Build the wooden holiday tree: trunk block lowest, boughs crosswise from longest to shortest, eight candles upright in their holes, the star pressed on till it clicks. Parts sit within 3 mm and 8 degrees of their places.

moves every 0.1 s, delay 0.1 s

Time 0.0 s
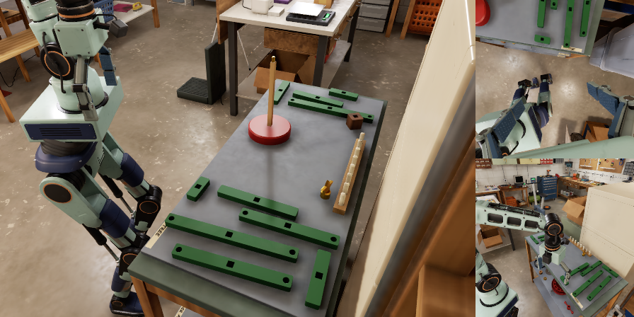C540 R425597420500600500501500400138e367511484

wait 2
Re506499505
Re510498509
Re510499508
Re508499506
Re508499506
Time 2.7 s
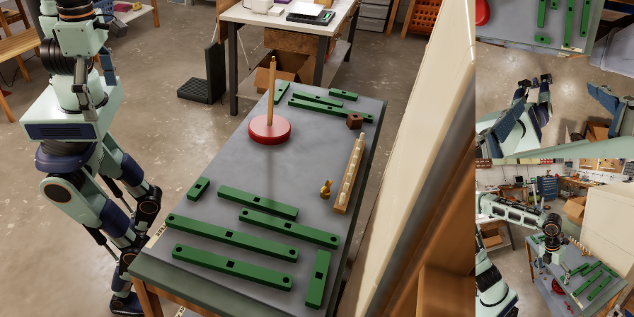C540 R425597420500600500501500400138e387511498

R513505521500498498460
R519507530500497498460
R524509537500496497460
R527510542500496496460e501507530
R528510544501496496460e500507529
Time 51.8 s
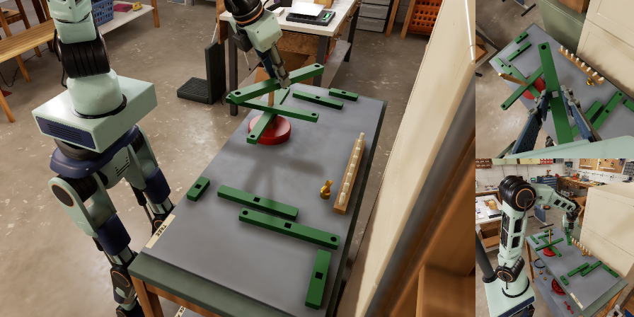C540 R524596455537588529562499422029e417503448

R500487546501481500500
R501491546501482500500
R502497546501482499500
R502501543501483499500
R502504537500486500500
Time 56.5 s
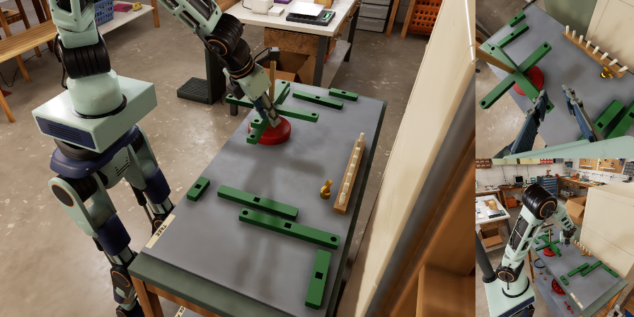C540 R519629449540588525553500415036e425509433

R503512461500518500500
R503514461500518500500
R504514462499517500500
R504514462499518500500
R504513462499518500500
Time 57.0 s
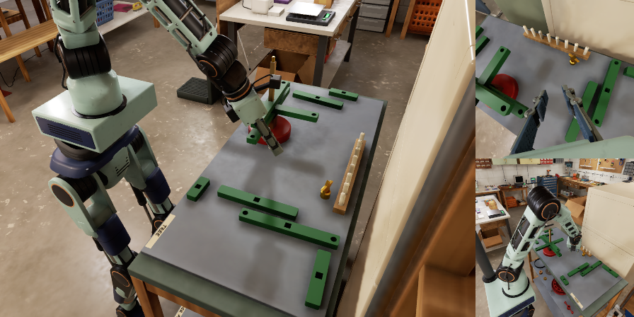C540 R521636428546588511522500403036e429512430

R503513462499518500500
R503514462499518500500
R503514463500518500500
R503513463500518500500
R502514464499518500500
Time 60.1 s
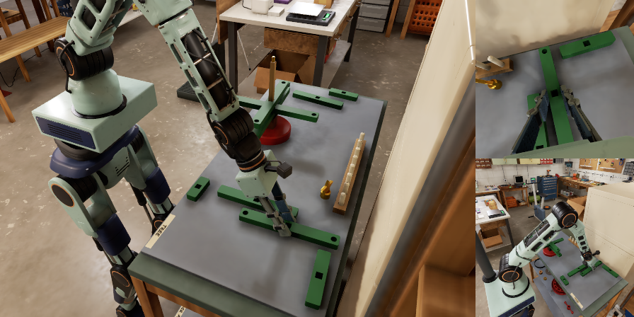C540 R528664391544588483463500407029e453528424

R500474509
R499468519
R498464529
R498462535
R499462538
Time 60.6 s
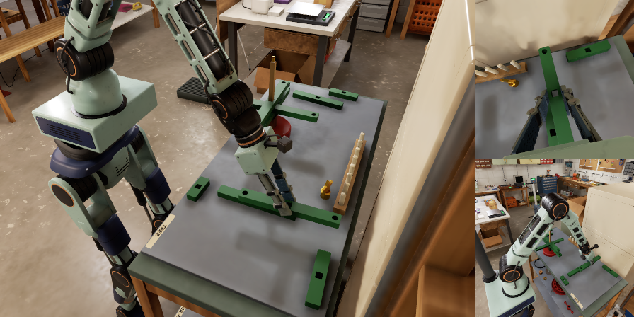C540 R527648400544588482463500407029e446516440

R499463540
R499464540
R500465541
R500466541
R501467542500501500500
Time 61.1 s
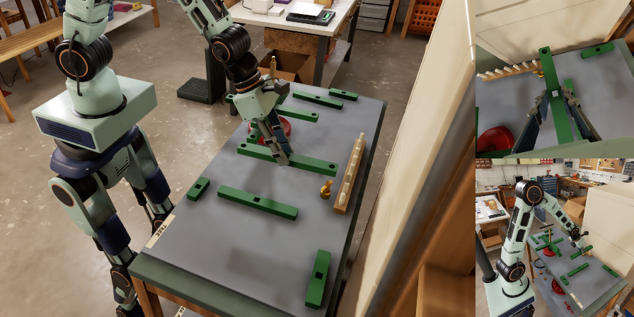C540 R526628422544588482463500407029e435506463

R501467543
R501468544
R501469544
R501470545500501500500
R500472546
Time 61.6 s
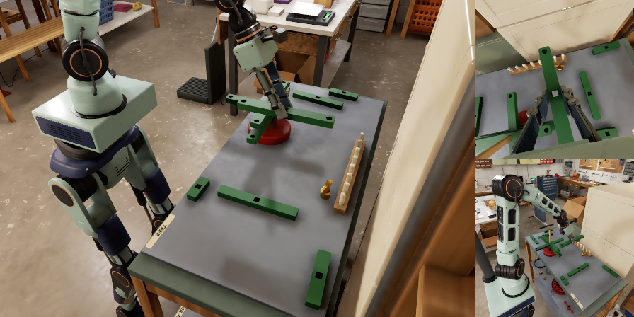C540 R527610446544588481462500408029e421502471

R500474547
R498477548
R497479550
R495482551
R494486551
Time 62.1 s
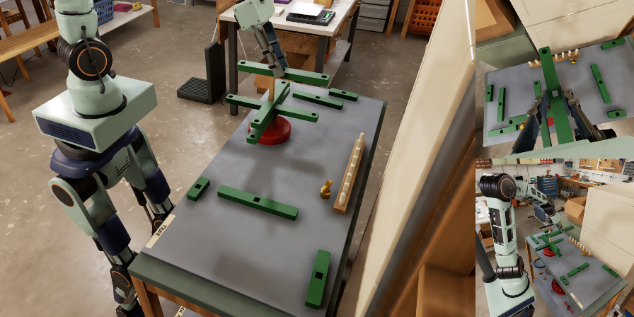C540 R525597472544588481461499408029e415501471

R494491545
R495496536
R497501525
R498505514
R499505506
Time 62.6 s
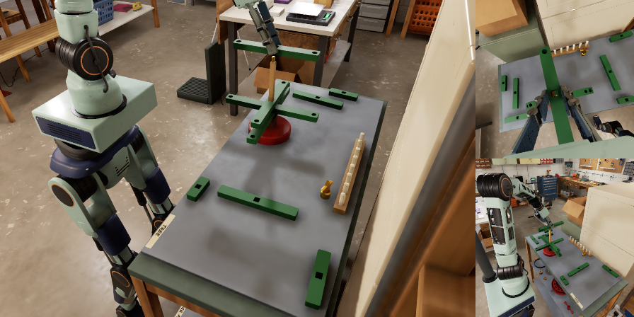C540 R523594491544588480461499408029e416501475

R499502501501500500500
R500500500
hold
hold
hold
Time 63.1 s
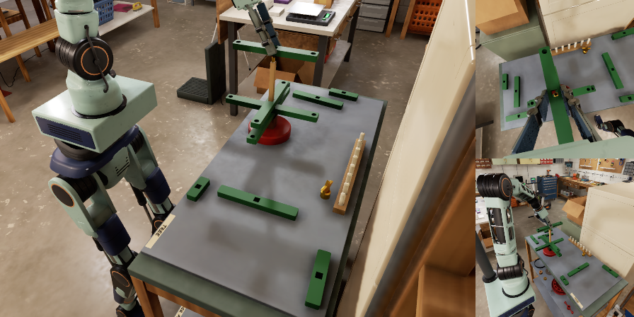C540 R523595492544588481461500408029e416502475

R499507500
R498514501
R499518501
R500519500
R500525499
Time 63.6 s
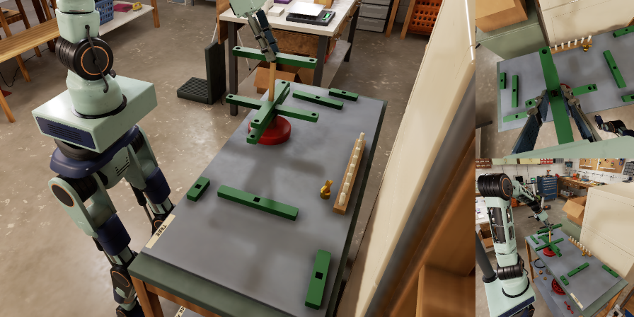C540 R522602492544588481461500408029e418502477

R500531500
R500541500
R500546499
R500545499
R499539499
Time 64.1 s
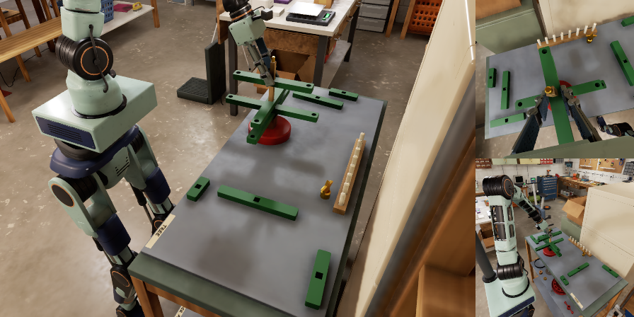C540 R522624492544588481461500408029e427506486

R499529499
R500518499500501501512
R500508499
hold
hold
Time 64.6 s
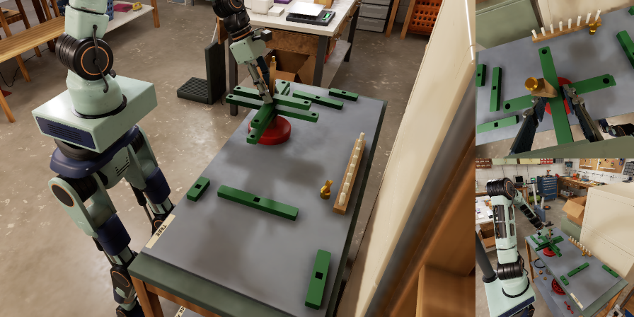C540 R522633492543588481460500408041e432509491

hold
hold
R496492502
R490483503
R479479500500499502500
R471481494501499503500
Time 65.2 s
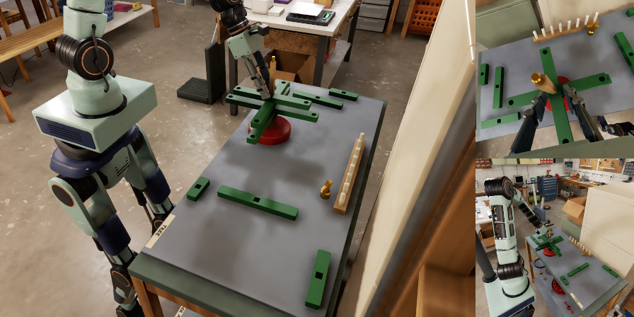C540 R518627492542589481461499408041e426506486

R471489479502500504500
R475497463502501505500
R484503453502501505500
R490506450501501504500
R494508448501501503500
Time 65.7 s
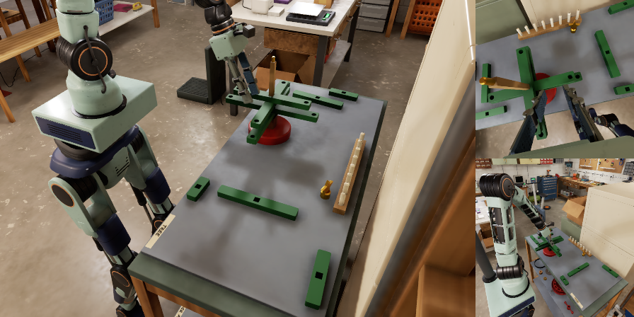C540 R506625473536592484460500408041e418502473

R496509448501502503500
R497510448500502503500
R498512449500501503500
R499515450
R501517451500500502500
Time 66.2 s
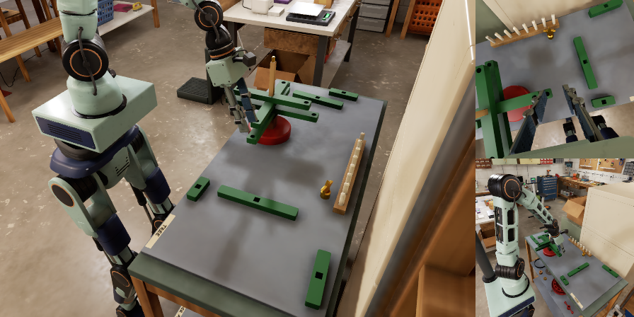C540 R505632446531594486458500409041e424503468

R501521452500500503500
R502524453501499503500
R502526455501499502500
R503527457500499502500
R503526465
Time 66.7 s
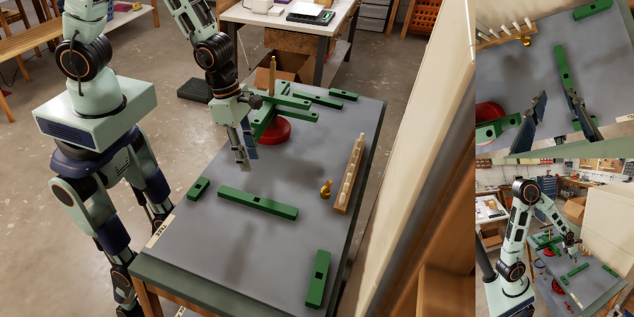C540 R506645421526596488459500409041e440509455

R503523474500500501500
R503517484
R502512491
R501507496
R501502499500499500500
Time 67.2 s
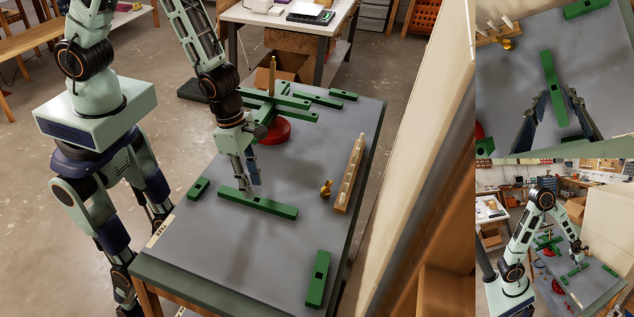C540 R507654412525596488459499409041e447514447

hold
R500500500500500500500
hold
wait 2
R503507499
R506514499
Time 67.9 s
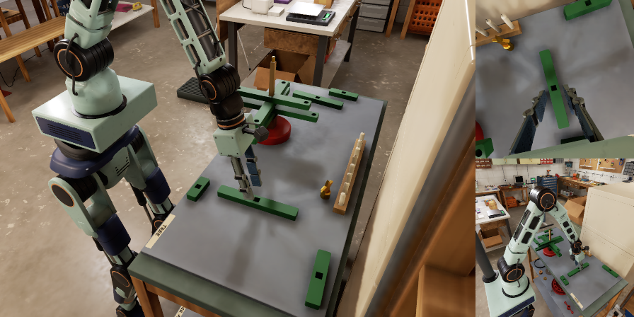C540 R508654412525596489460500408041e448515446

R507519499
R505519499
R503516499
R501512500
R500507500
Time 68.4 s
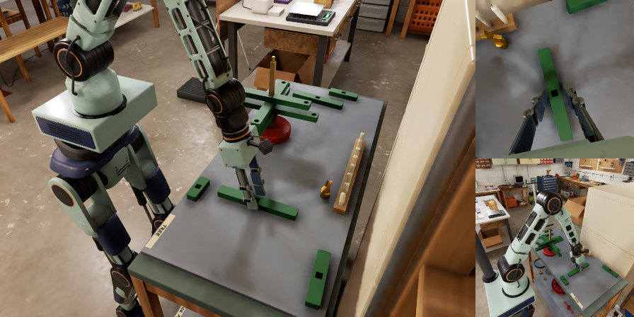C540 R510663412525596489460500408041e455521442

hold
hold
R499500500500500500479
hold
hold
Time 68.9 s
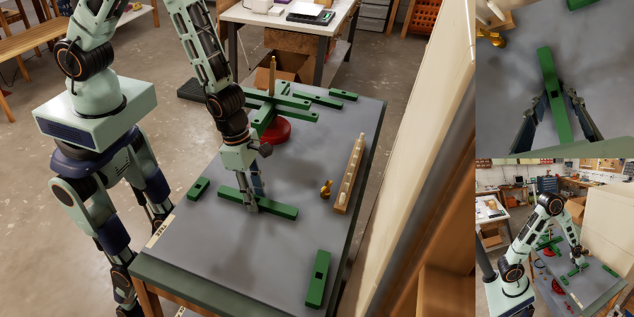C540 R510664412525596489460500408037e455521442

R501500500
hold
hold
R500499500
R500492500
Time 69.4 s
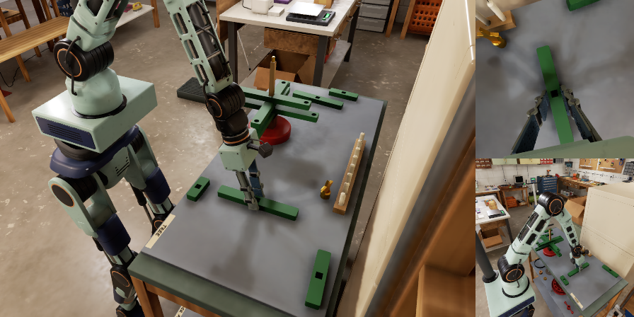C540 R510664412525596489460500408029e455521442

R500483501
R501472506500496500500e485485516
R503465512500491500500
R505459518500486500500
R506456523500483500500
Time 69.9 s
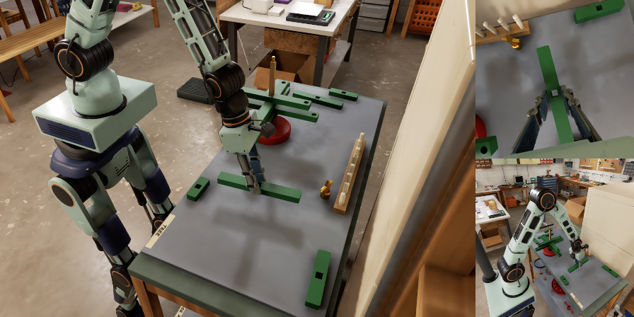C540 R511648417527596492472500404029e445512449

R507457525500482500500
R507459526500482501500
R508462528500482501500
R508464529500482500500
R509466529501481500500
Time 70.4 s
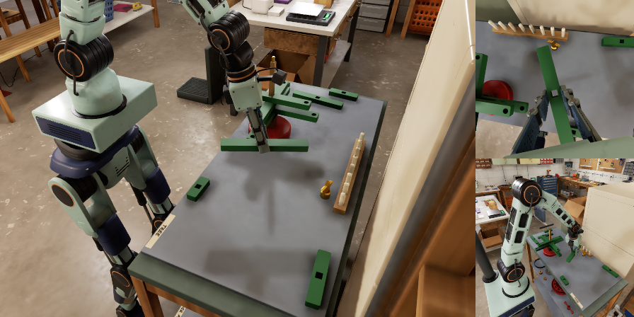C540 R515626431527596500505499400029e431505455

R509467530501481500500
R509469531501482500500
R510469532500482500500
R509470532500481500500
R509471532501481500500
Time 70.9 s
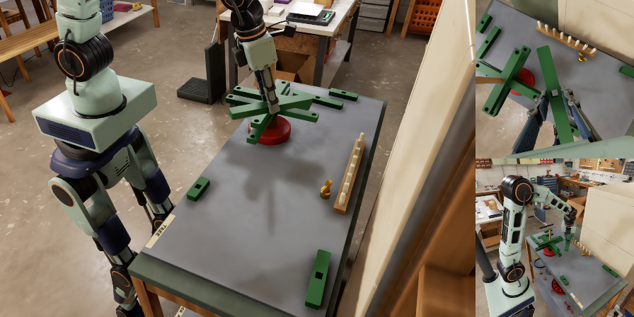C540 R520609448525596510540499408029e425503459

R509473532501482500500
R508475533500482500500
R507477533500482500500
R506479534501482500500
R505483534501482500500
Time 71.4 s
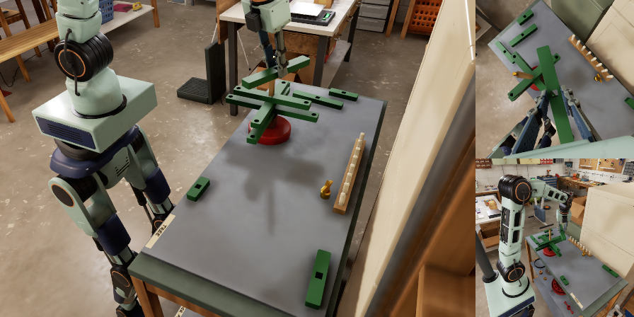C540 R524595466520596518568500427029e426503460

R503487536501481500500
R500493537500482500500
R499498536500483500500
R498502533501485500500
R498505526501487500500
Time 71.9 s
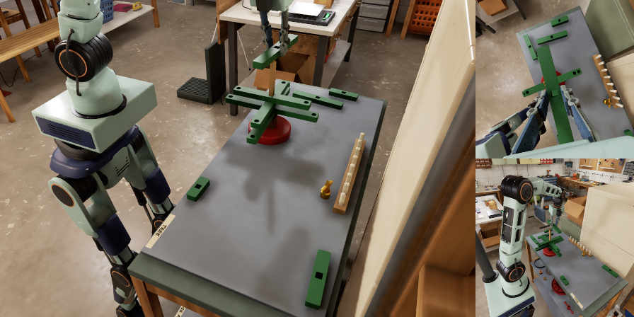C540 R524592485513596524588500453029e430504462

R498507518501491499500
R499509510500495500500
R500506504
hold
hold
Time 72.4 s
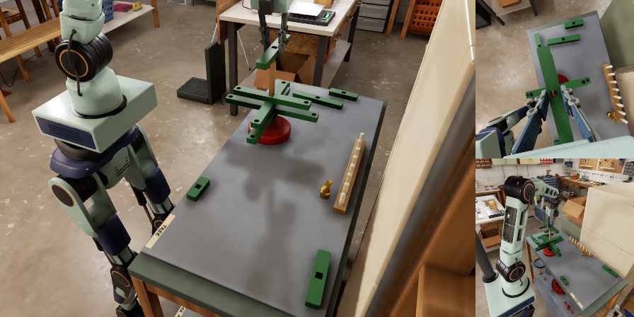C540 R524595491510596525592500462029e432505462

hold
R500500500
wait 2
R499506500
R499513500
R499517500
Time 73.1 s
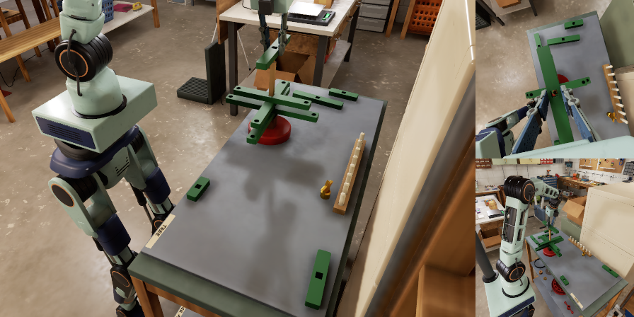C540 R523597491510596525592500461029e433505462

R500518500
R499521500
R500526500
R500534500
R500541500
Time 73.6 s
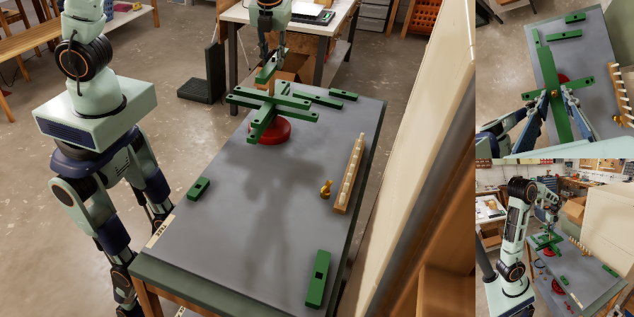C540 R523609491510596525592500461029e437507462

R500541499
R500534499
R500524499
R500516500500500499512
R500508500
